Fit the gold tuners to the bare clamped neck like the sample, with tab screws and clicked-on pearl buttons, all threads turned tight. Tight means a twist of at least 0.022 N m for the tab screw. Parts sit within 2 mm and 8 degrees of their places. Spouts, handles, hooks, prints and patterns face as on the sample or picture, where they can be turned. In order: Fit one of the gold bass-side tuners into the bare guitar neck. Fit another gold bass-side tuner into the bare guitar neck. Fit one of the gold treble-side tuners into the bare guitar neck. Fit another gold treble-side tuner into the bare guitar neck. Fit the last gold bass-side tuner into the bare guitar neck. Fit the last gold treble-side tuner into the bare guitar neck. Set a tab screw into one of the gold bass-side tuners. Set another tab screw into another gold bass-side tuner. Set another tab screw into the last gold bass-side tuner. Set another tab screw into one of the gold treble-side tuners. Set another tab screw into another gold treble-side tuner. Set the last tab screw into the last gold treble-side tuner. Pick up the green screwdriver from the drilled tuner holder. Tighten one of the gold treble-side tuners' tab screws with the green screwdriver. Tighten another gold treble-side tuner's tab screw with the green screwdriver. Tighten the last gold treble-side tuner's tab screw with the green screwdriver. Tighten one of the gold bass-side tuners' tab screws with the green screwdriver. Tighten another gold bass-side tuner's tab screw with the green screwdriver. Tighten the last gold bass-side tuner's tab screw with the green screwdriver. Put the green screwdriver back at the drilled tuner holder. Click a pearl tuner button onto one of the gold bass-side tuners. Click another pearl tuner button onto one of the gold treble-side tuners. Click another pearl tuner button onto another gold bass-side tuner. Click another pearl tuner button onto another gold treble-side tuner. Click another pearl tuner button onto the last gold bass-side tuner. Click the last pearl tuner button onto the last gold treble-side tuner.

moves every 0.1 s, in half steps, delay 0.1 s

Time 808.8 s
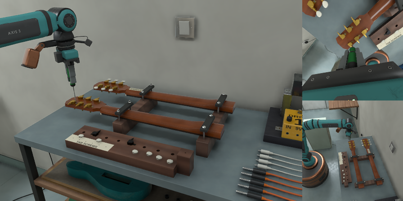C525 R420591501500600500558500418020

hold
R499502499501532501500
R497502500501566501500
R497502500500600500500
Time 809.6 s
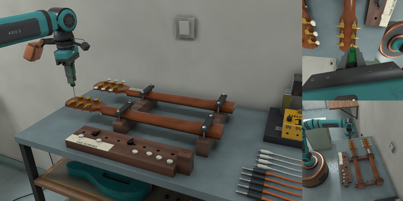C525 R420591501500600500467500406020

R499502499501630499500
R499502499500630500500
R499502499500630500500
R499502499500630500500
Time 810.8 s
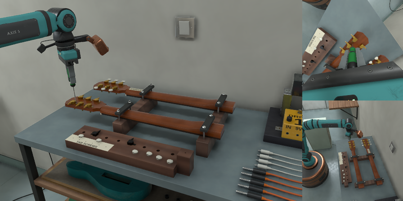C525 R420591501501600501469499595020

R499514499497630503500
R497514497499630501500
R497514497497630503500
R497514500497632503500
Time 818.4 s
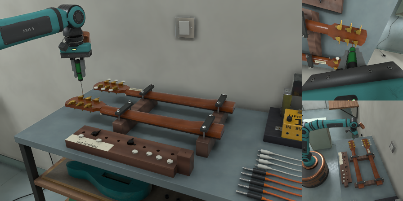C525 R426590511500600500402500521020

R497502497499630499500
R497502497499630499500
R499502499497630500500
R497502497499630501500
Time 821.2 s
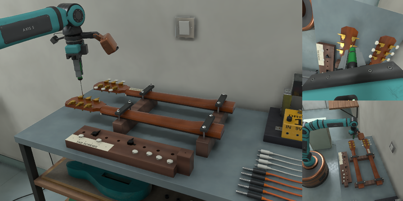C525 R425589512500600499480501598020

R499496499501372501500
R499498499500372500500
R497498500500372500500
R496498498500370500500
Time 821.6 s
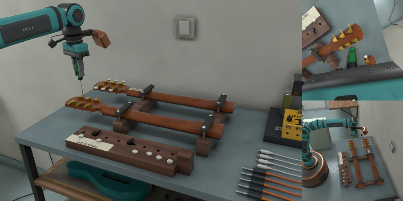C525 R425589512501600499414501551020

R496496498501370501500
R496496498501370501500
R499496499501372501500
R499498499500372500500
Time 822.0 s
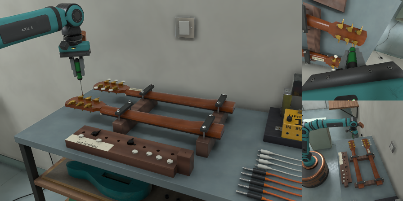C525 R425589512501600500404501471020

R499498499500372500500
R496498498500370500500
R496496498500370500500
R497496500500370500500
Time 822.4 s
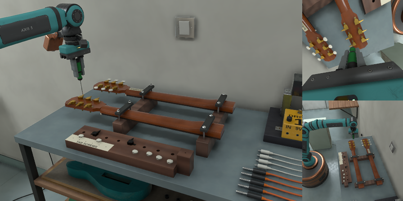C525 R425589512500600501457501410020

R499496499499372499500
R499498499499374499500
R497498497499386499500
R496498498499404501500
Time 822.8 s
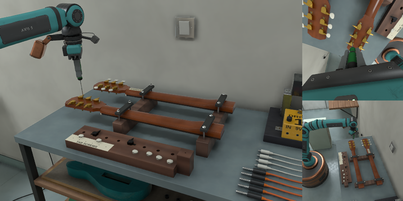C525 R425589512500600501535501406020

R499496499499440501500
hold
R499498499
hold
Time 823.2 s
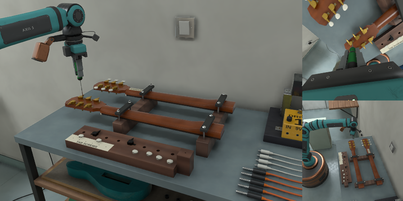C525 R425589512499600500558501419020

hold
R500498497
R502498496
R502504496
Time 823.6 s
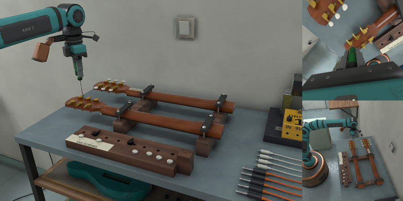C525 R425589511499600500558501419020

R500506497
R499506499
hold
hold
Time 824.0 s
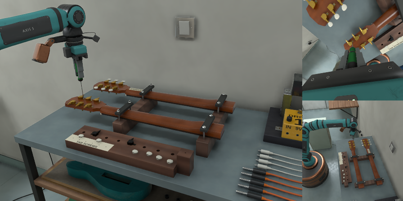C525 R426590511499600500558501419020

R499498499
R499494499
R497492500
R496492501
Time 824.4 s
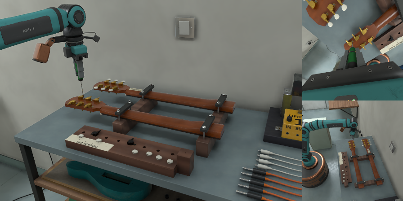C525 R426590511499600500558501419020

hold
hold
hold
hold
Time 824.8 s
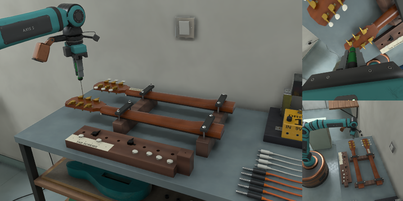C525 R425589512499600500558501419020

R499498496
R500502497
R500506497
R499506499
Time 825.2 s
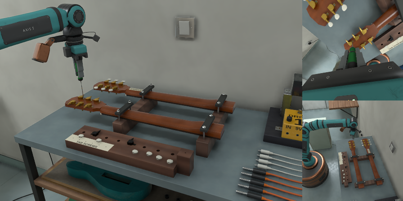C525 R426590511499600500558501419020

hold
hold
hold
R497500500500530500500
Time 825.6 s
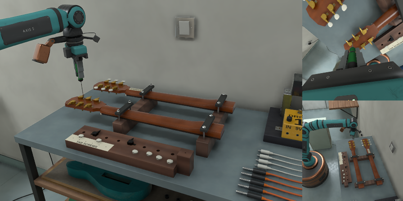C525 R426590511499600500558501419020

R496500498500564500500
R494500500500598500500
R497500500500616500500
R497500500500626500500
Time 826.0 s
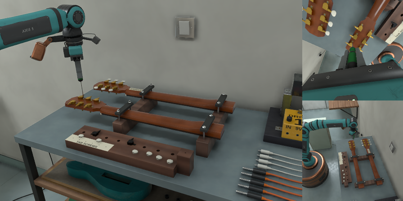C525 R425590511500600500509500400020

R497500500500630500500
R499500499501630499500
R499500499501630499500
R499500499503630500500
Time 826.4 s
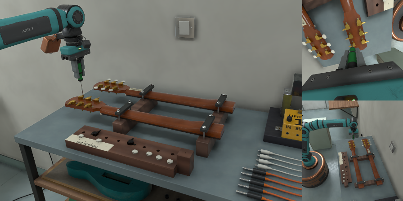C525 R425590511500600500433500426020

R499500499500630500500
R499500499500630500500
R499500499500630500500
R499500499501630499500
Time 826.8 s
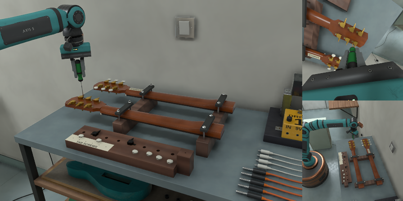C525 R426590512500600500400500500020

R497500497500630497500
R497500497499630499500
R499500499499630499500
R499500499500630500500
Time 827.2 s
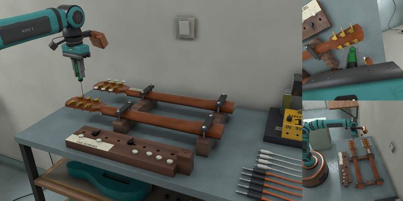C525 R426590511500600500433500574020

R499500499499630501500
R497500497500630500500
R497500497497630500500
R496500498497630500500
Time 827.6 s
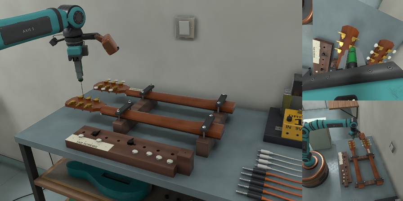C525 R426590511500600500510500599020

R496500498499628501500
R496500498499628501500
R496500498499628501500
R497500500499630501500
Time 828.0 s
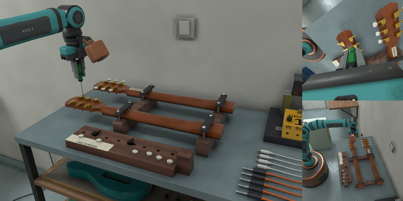C525 R426590511500600500580500560020

R497500500500628503500
R496500498500614503500
R496500498500596503500
R496494498500560503500
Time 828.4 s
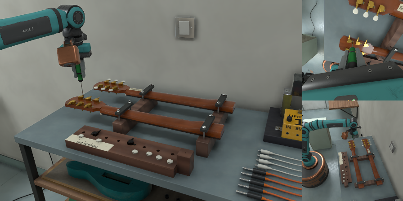C525 R426590511500600500599500490020

R497488500500522503500
R499488499501474501500
R499490499500436500500
R497494497500404500500
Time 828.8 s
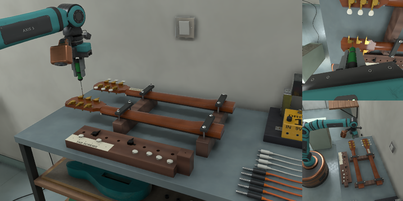C525 R426589511499600500600501496020

R497496500499384499500
R497498500501374499500
R499498499501372499500
R497498497501372499500
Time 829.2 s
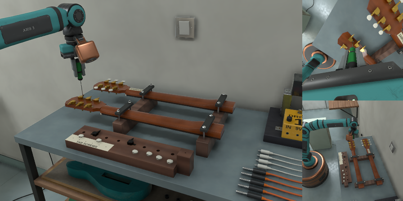C525 R425589511499600499574501567020

R499496499501372499500
R497496500501372499500
R497496500500370500500
R497498500500370500500
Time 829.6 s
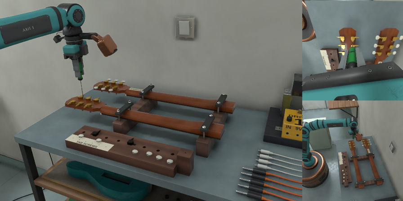C525 R425589511500600499501501600020

R497498500500370500500
R499498499503372500500
R497496497503372500500
R497496497501372501500
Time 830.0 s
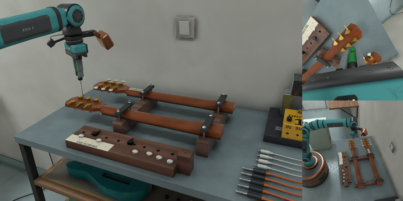C525 R425589512500600500427501568020

R497496500500370500500
R497498500500370500500
R497498500500370500500
R497498497500372500500
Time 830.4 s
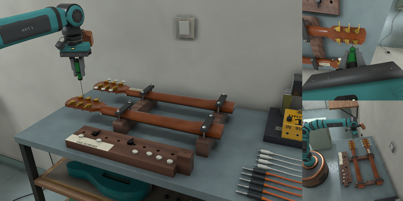C525 R425589512501600500400501491020

R497498500500372500500
R497496500500372500500
R497496500499370501500
R497496497499370501500
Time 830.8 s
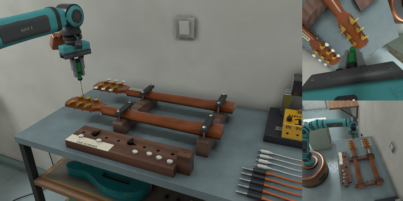C525 R425589512501600501439501421020

R497498497499370501500
R497498497500372500500
R499498499500374500500
R499496499500386500500
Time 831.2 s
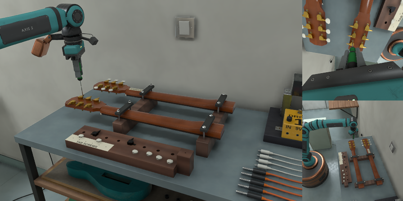C525 R425589512500600501517501402020

R497498500500404500500
R496498498499440499500
hold
R499496499
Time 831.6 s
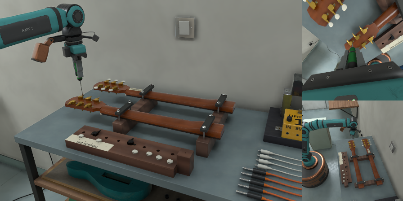C525 R425589512500600500558500419020

R499496499500500500500
hold
hold
R500498497
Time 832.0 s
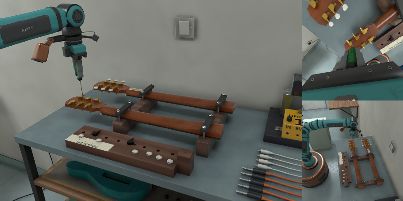C525 R425589512500600500558500419020

R502500496
R502504496
R500506497
R499506499
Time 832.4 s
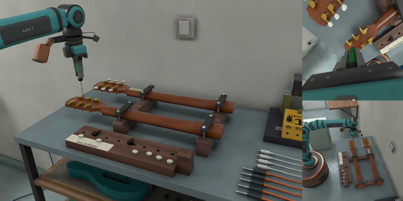C525 R426590511500600500558500419020

hold
hold
R497500500500530500500
R497500500500564500500
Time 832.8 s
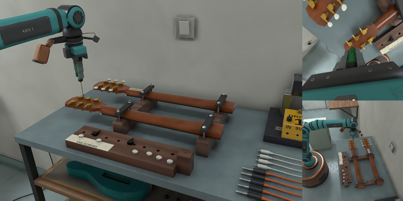C525 R426590511500600500555500416020

R497500500500598500500
R497500500500618500500
R497500500501628501500
R497500500503630500500
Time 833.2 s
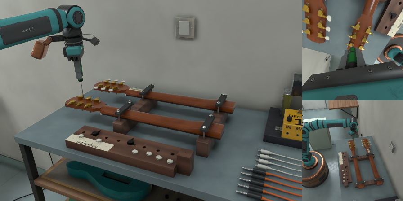C525 R425590511500600500488500401020

R499500499503630500500
R499500499500630500500
R499500499500630500500
R499500499500630500500
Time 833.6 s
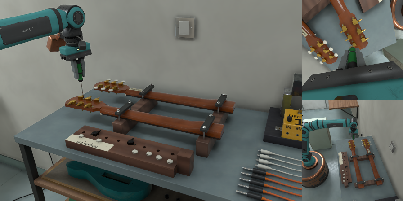C525 R426590511500600500419500442020

R499500499501630499500
R499500499499630499500
R499500499499630499500
R499500499499628499500
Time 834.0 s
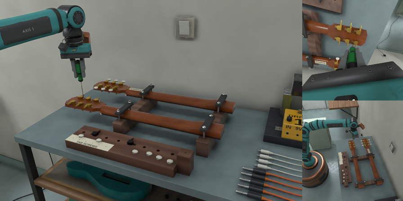C525 R426591512500600500402500522020

R497500497500628497500
R497500497499628499500
R497500497500630500500
R499500499500630500500
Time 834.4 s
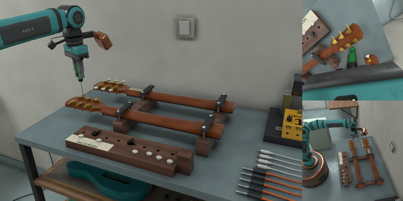C525 R426591511500600500450500587020

R497500497497630500500
R496500498497628500500
R496500498499628501500
R497500497499628501500
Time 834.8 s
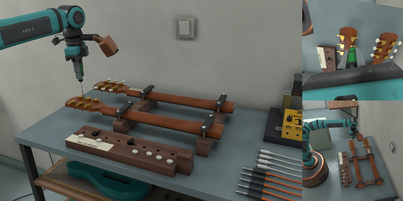C525 R426591511500600500530500595020

R497500497499630501500
R496500498499630501500
R496500498499630501500
R496500498499626501500
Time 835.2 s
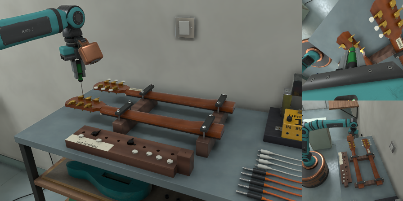C525 R426591511501600500591499541020

R497500500500614503500
R497500500500596503500
R497494500500560503500
R497488500499522501500
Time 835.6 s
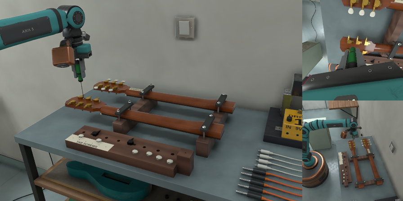C525 R426591511500600500598500480020

R496488498500474500500
R497490497500436500500
R497494497500404500500
R499496499500384500500
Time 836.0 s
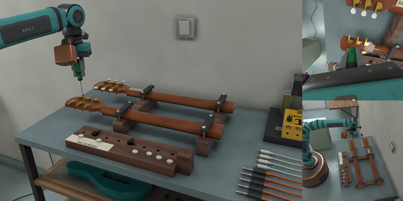C525 R425589511499600499599501512020

R500498500500374500500
R499498499501372499500
R499498499501372499500
R496496498501372499500
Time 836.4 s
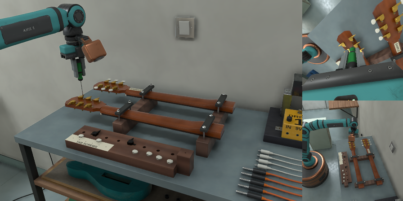C525 R426590511500600499559501581020

R497496500500370500500
R497496500500370500500
R497498500500372500500
R497498500503372500500
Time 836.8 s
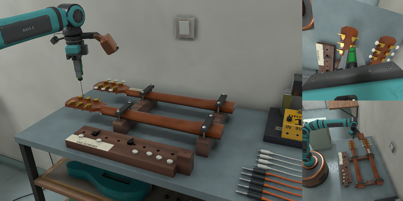C525 R425589512500600499480501598020

R499498499503372500500
R499496499501370501500
R499496499500370500500
R497498500500370500500
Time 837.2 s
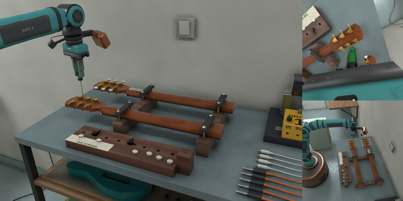C525 R426589512500600500414501551020

R496498498500372500500
R496496498500372500500
R497496500500372500500
R499498499501370501500
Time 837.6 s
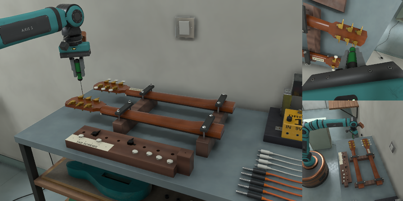C525 R425589512501600500404501471020

R499498499501370501500
R497498497500370500500
R496496498500372500500
R496496498497372500500
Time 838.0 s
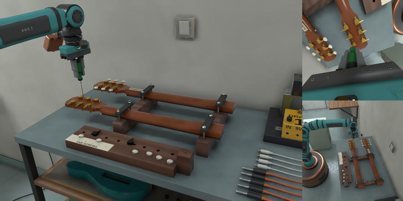C525 R425590512500600501457501410020

R497496500497372500500
R499498499499374499500
R499498499500386500500
R497498497500404500500
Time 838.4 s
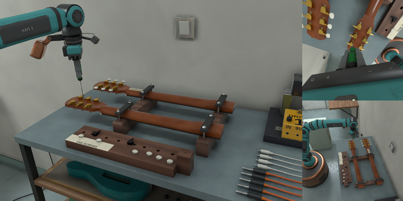C525 R425590512500600501535501406020

R497498500500440500500
R497498500500472500500
R499496499
hold
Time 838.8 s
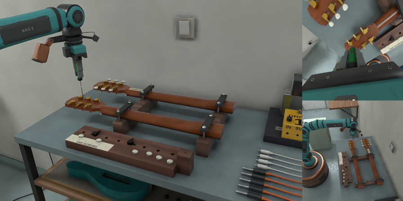C525 R425590512499600501559501419020

hold
R499498496
R502500496
R502504496
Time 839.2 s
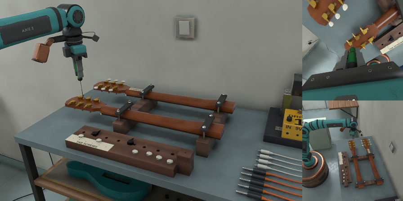C525 R425590511499600501559501419020

R500508497
hold
hold
hold
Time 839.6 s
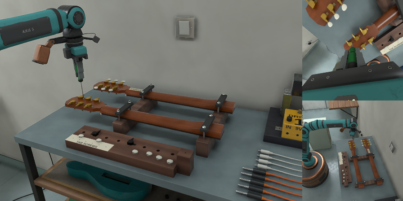C525 R426591511499600501559501419020

R497500500499532499500
R497500500499566499500
R496500501500598500500
R497500500501616501500
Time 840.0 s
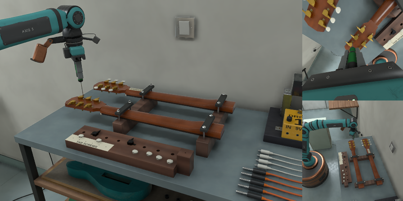C525 R425591511500600500528500404020

R497500500501626501500
R499500499501630501500
R499500499500630500500
R499500499500630500500
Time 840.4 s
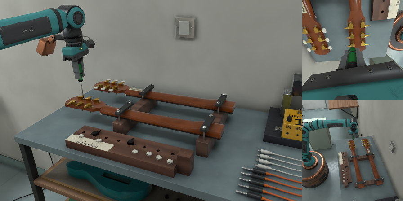C525 R425591511500600500449500414020

R499500499500630500500
R499500499501630499500
R499500499501630499500
R499500499499630499500
